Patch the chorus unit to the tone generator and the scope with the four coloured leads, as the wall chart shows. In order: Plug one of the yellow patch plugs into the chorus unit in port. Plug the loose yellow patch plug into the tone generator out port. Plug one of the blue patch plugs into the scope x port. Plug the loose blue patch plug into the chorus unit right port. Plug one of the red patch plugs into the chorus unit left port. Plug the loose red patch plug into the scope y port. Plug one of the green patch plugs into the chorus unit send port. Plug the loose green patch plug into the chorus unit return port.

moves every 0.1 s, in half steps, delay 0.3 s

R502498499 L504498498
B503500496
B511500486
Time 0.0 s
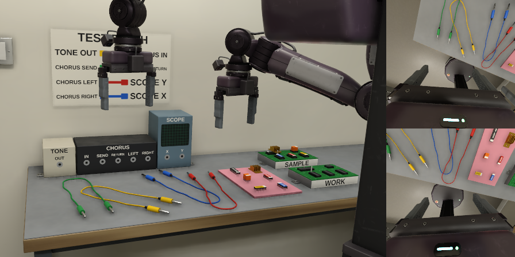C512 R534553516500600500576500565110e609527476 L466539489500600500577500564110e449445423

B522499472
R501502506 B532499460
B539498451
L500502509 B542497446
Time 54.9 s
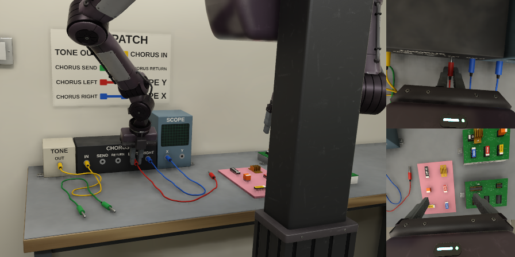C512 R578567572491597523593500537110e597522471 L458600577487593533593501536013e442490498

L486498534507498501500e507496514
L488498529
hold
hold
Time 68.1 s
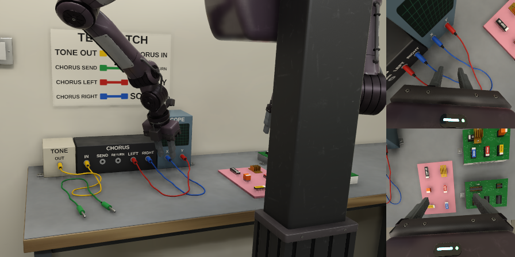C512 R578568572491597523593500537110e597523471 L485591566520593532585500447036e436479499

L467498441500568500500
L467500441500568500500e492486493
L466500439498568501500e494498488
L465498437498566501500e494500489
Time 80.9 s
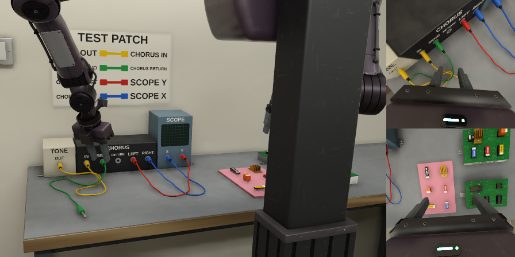C512 R578567572491597523593500537110e597523471 L435591550516592535590500457036e423477469

L504498448500572500500e500484525
L502498447498572501500e501484533
L500498448499572503500e503486532
L501498445501570502500
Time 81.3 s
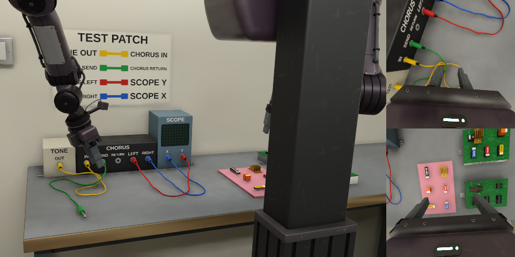C512 R578567572491597523593500537110e597523471 L436591538531592522554501416036e422474469

L500498444500570500500
L497500443500572500500
L497500443501572502500
L496498441499572503500e504496516
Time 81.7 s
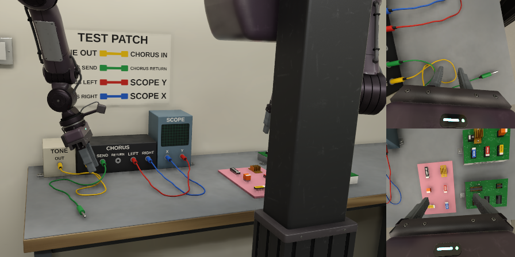C512 R578568572491597523593500537110e597522471 L436591527537593502503501400036e422471474

L495500439498572501500e504504507
L496504437500570500500e501502506
L496510441500564500500e502506499
L494516449501556502500e502512499
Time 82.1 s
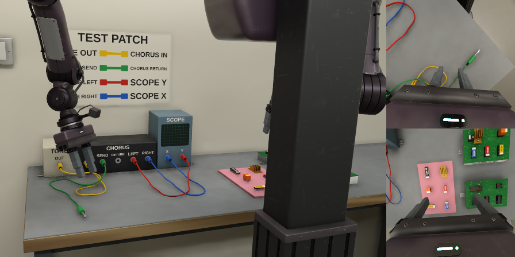C512 R578568572491597523593500537110e597523471 L434591513531593480445501417036e423469479

L498522465501536502500
L501522484500514500500
L503514496500504500500
L502508499
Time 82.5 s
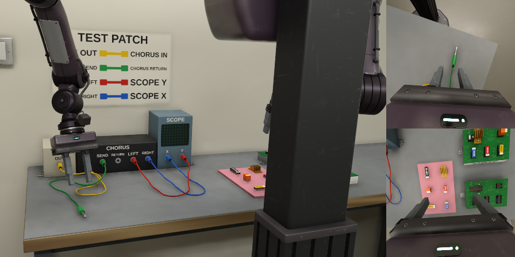C512 R578567572491597523593500537110e597523471 L433594502520593469416501446036e423470478

hold
hold
hold
L507524492498498501500
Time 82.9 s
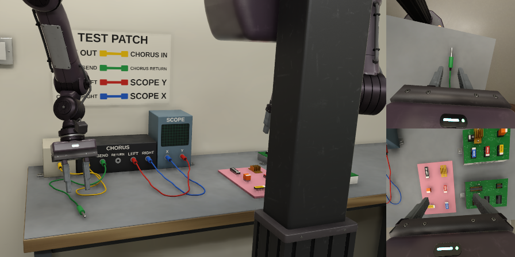C512 R578568572491597523593500537110e597523471 L432598500518593468412501452036e423472479

L510548486e516544510
L510548484498498501500e516544505
L509536486
L507520492
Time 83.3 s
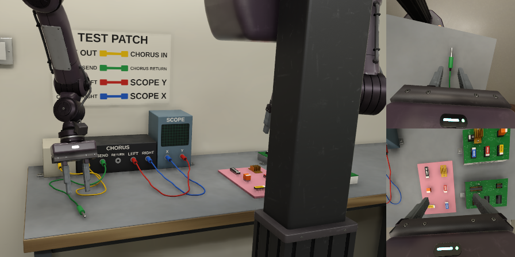C512 R578567572491597523593500537110e597523471 L433602499518593467412500452036e425476480

L504508495
hold
hold
hold
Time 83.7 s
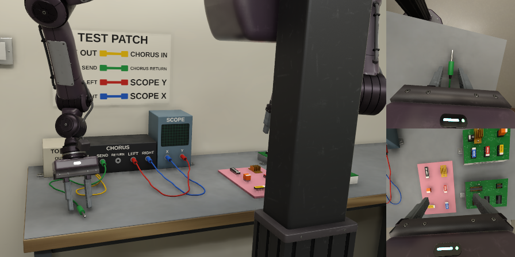C512 R578567572491597523593500537110e597523471 L434609497518593467413500451036e427480481

L502498499500500500464
hold
hold
hold
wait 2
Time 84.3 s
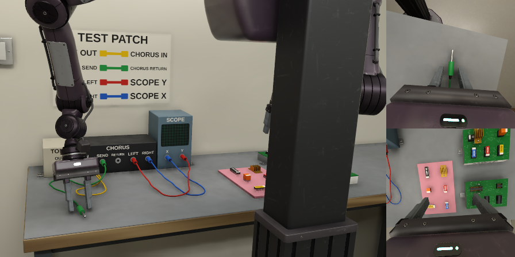C512 R578567572491597523593500537110e597523471 L434609497518593467413500451021e427480481

hold
hold
L504470498
L504442498500496500500
L506428508500474500500
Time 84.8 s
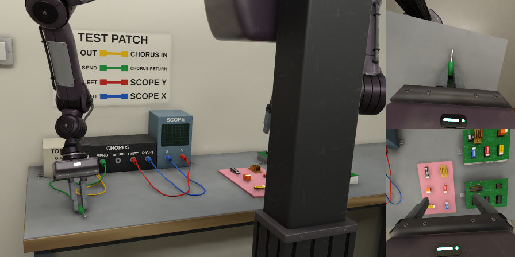C512 R578567572491597523593500537110e597523471 L434609497518593467413500451012e427480481

L511430517500452500500
L517444532500438500500
L522460547500434500500
L524478555499432498500
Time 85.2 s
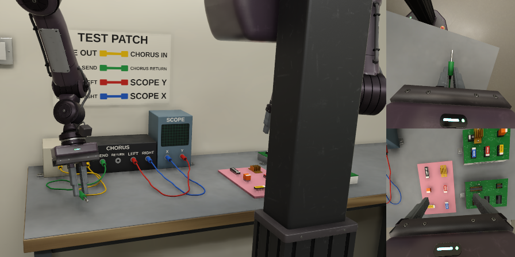C512 R578567572491597523593500537110e597523471 L435595498524593471424500436012e422472472

L523490558499432498500
L521496557500432500500
L520496555503432501500
L521496552503432501500
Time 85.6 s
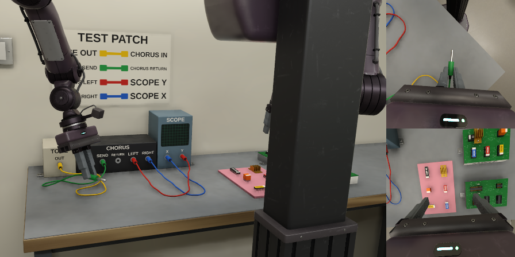C512 R578568572491597523593500537110e597523471 L439590508534593484459500409012e421471468

L518496552500432500500e501506488
L516496553500432500500e501502488
L516496553500430500500
L515498551500430500500
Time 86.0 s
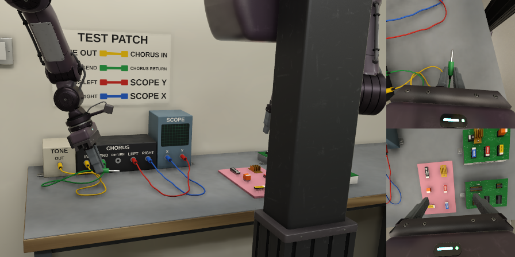C512 R578567572491597523593500537110e597523471 L444590522537593506516500401012e421473463

L512498550500432500500
L512496550502432499500
L515496551502432499500
L513496552500430500500
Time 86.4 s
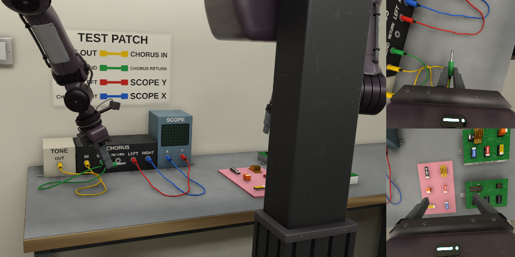C512 R578568572491597523593500537110e597523471 L446589534529593523563500423012e421475461

L513496552500430500500
L513498552500432500500e511524530
L512502553501432502500
L509508556501432502500
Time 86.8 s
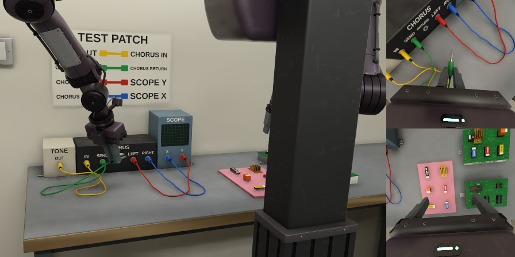C512 R578567572491597523593500537110e597523471 L448589544516593534591500459012e422478461

L507520553500434500500
L502532546500442500500
L498540535500456500500
L496534522500476500500
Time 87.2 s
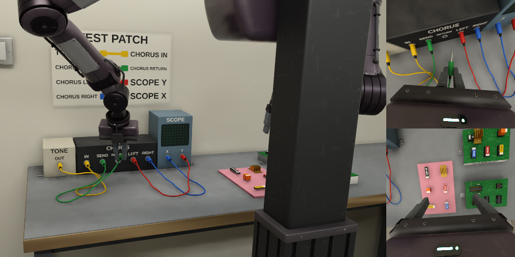C512 R578567572491597523593500537110e597523471 L450591556496592538600500509012e426485468

L498522513500492500500
L498512505
L501506502
hold
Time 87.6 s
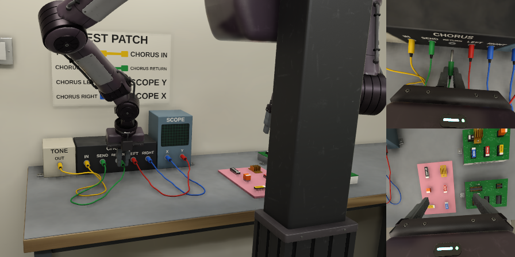C512 R578568572491597523593500537110e597523471 L449599564486593535593500536012e434495478

hold
hold
L497498506
L494498514e506498520
L494498519
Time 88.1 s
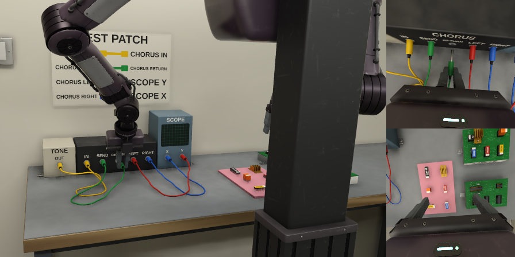C512 R578568572491597523593500537110e597523471 L449600564486593535593500536012e434495478

L494500519
L494498519
L494496519
L494498519
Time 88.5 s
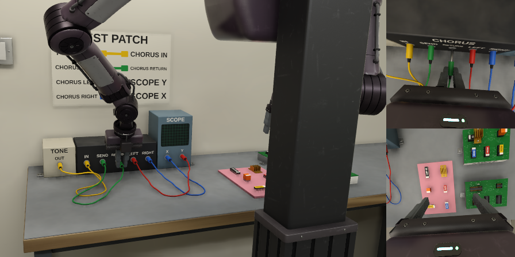C512 R578567572491597523593500537110e597523471 L448600567486593535593500536012e435495481

L493496522
L490494528503498501500
L491496530
L489496531
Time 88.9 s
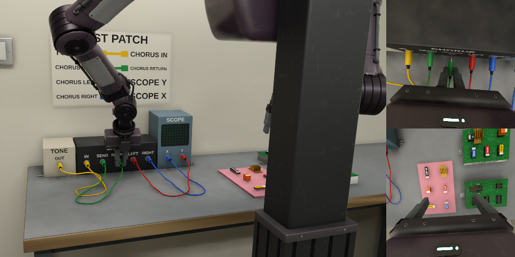C512 R578567572491597523593500537110e597523471 L447601570487593534593500536012e437495484

L486496534
L485496537
L485496537
L489496531
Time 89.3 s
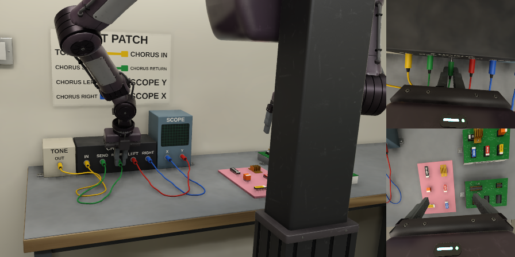C512 R578567571491597523593500537110e597523472 L446601572487594532593501536012e439496487

hold
hold
hold
L498496510
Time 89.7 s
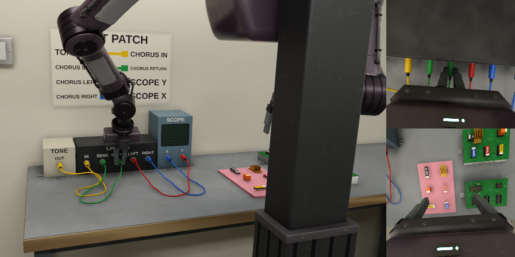C512 R578567572491597523593500537110e597523472 L445601574487594532593501536012e440496488

L503496501
L504496498
hold
hold
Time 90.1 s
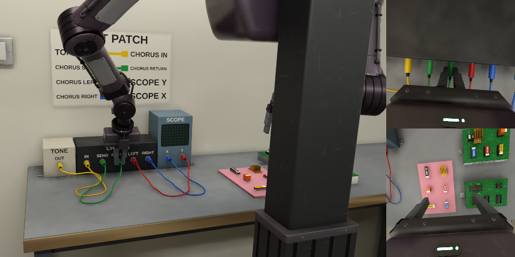C512 R578567572491597523593500537110e597523472 L445601574487594533593501536012e440496488

hold
L504496498503500501524
hold
L504496498
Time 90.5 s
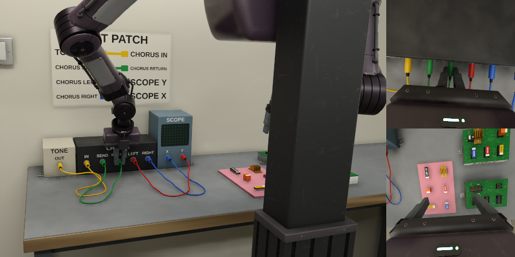C512 R578567572491597523593500537110e597523471 L445601574486593534593500536012e439496487

hold
hold
hold
hold
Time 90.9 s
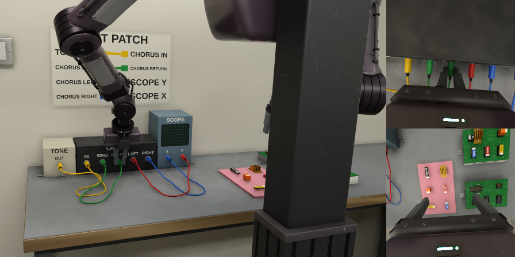C512 R578567572491597523593500537110e597523471 L445600574486593535593500536028e438496486

hold
hold
hold
L503494496
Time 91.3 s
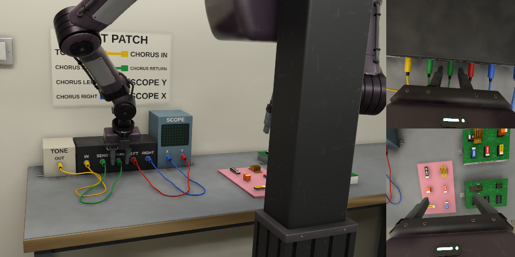C512 R578567572491597523593500537110e597523471 L445600574486593535593500537036e438496486

L504474487
L510452472e471476475
L520440447e461468455
L529438426e460468440
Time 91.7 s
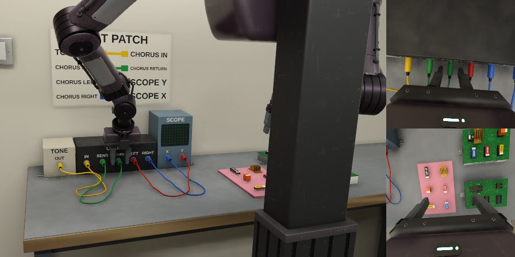C512 R578568572491597523593500537110e597523471 L446598573486593535593500536036e437495485

L532448418e466474439
L529462426e476478449
L522478448
L513488473
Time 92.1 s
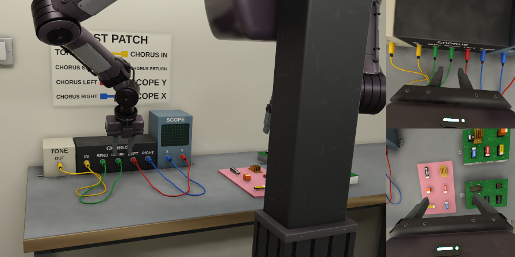C512 R578568572491597523593500537110e597522471 L450587561486592535593500537036e430490476

L507494487
L505496493
hold
hold
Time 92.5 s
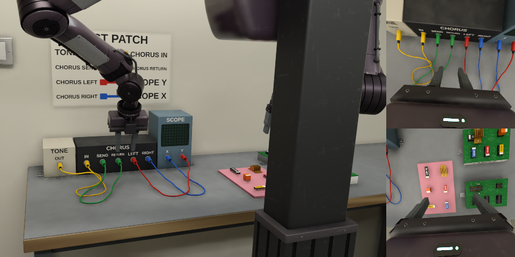C512 R578567572491597523593500537110e597522471 L454582552486593535593500537036e426486467

hold
hold
hold
hold
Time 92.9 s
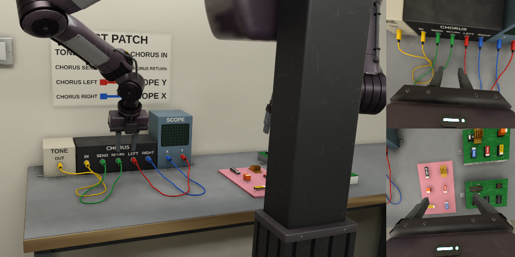C512 R578567572491597523593500537110e597522471 L454582551486593535593500537036e426486467

hold
hold
hold
hold
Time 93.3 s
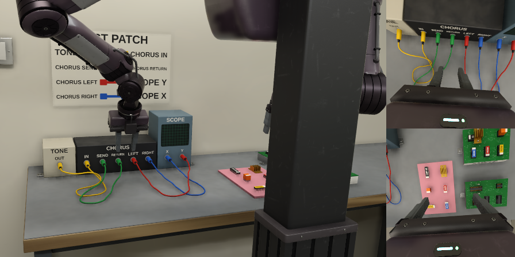C512 R578568572491597523593500537110e597522471 L454582551486593535593500537036e426486467

hold
hold
hold
hold
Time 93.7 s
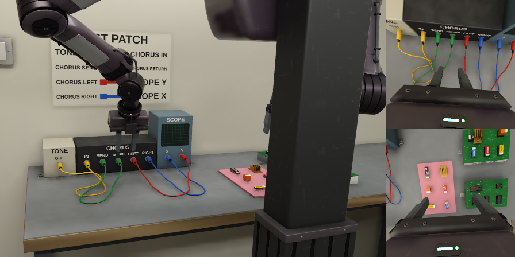C512 R578568572491597523593500537110e597522471 L454582551486593535593500537036e426486467

done
